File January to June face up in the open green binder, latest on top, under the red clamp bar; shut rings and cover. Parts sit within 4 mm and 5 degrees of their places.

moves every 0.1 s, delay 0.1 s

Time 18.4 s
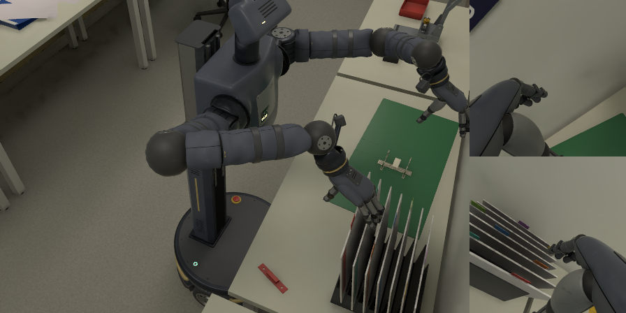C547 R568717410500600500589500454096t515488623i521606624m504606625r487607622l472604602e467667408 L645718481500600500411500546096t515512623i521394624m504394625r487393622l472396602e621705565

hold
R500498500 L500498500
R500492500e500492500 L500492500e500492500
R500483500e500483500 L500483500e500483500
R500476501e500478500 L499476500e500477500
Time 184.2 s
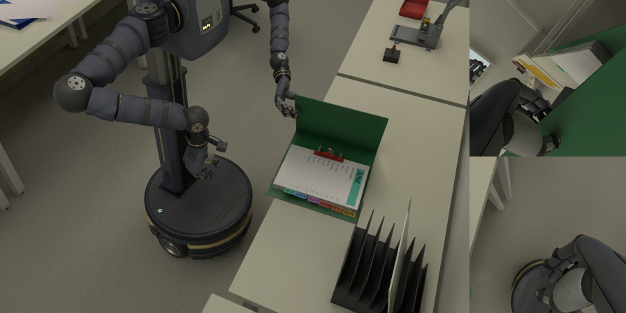C547 R484760479545579543443562445013t515533624i521561626m504561626r487562622l473563609e403676466 L558770555567506426568453557021t515471624i521435625m504436625r487436621l473433609e545727679

L488511474517508482500t500499500
L488513472519508483500
L488516472520507483500
L488518472520505483500
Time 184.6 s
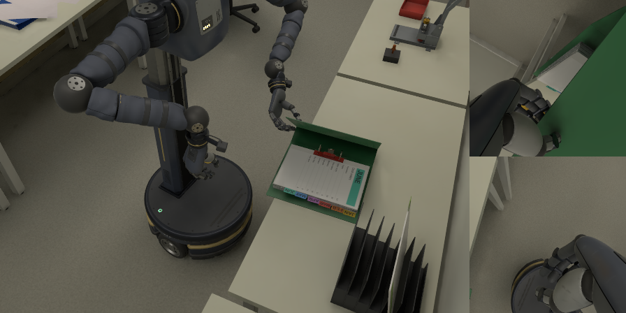C547 R483760479545579543443562445013t515533624i521561626m504561626r487562622l473563609e403676466 L553776543560509421556424534020t515471624i521435625m504436625r487436621l473433609e561724661

L488522472520503483500
L488524473521503483500
L489526475521503483500
L491528479520504484500
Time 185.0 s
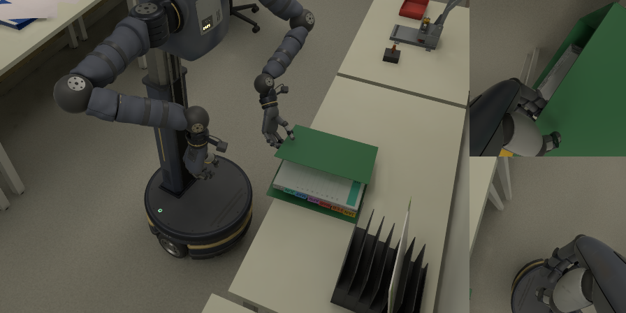C547 R483760479545579543443562445013t515533624i521561626m504561626r487562622l473563609e403676466 L548786532559517421534406506020t515470624i521435625m504436626r487435621l473433609e565727635

L492528483518504486500
L495521488514503490500
L497513493509502494500
L498506497504501497500
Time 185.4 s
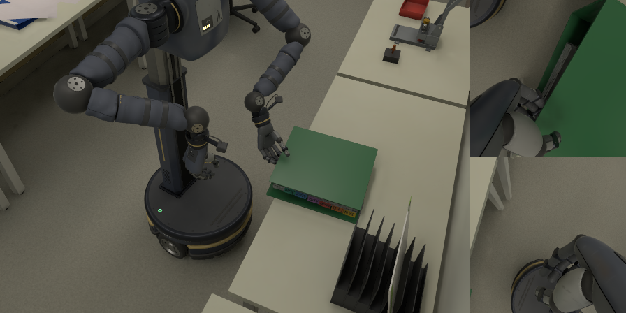C547 R483760479545579543443562445013t515533624i521561626m504561626r487562622l473563609e403676466 L545797525559524423515403482020t515470624i521435625m504436626r487435621l473433609e559730616

hold
hold
hold
L500500500t500495500i500504500m500506499r501500500l500505500
L500500500501500500500m500506500r501500500
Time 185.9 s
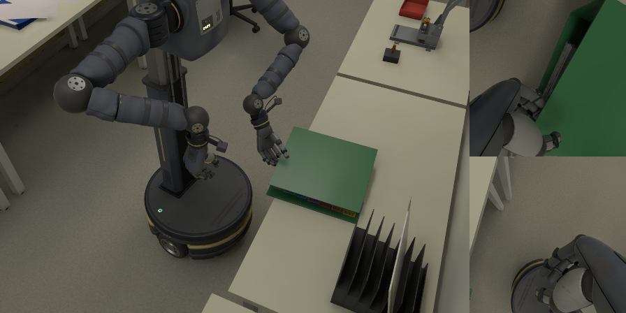C547 R484760479545579543444562445013t515533624i521561626m504561626r487562622l473563609e403676466 L545798525559524423513403480020t515470624i521436625m504436626r487435622l473433609e558731613

L499501500t500495500m500501500r500499500l500505500
L499501499500500500500t500495500i500504500r499500500l500505500
L499502499t500495500i500504500m500498499l500505500
L499502499t500495500i500499500l500505500
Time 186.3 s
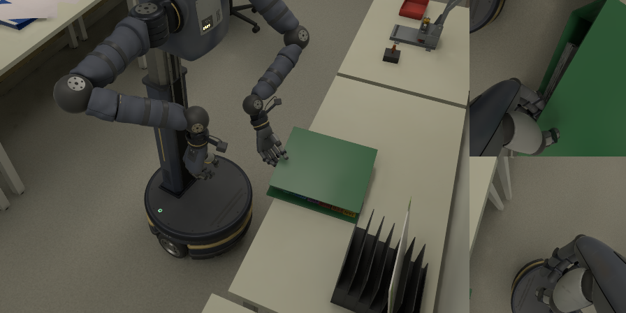C547 R483760479545579543443562445013t515533624i521561626m504561626r487562622l473563609e403676466 L545798524559525423513403479011t515464625i521439625m504437626r487434622l473440609e558731613

Lt500495500l500505500
L499501499t500495500l500505500
L499501498t501493497i500507498m500502499r500501500l500498500
L498501496t502482491i499514496m500506498r501503499
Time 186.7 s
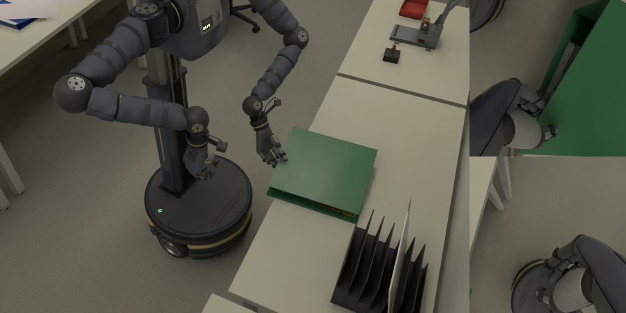C547 R483760479545579543443562445013t515533624i521561626m504561626r487562622l473563609e403676466 L544799524559525423513403479005t515458625i521438625m504437625r487434622l472446609e557731612

L497501494t504472484i499519493m500509497r501504499
L497500493t504472483i499519492m500509496r501504499
L497500493
L498499492499499501500i499519492
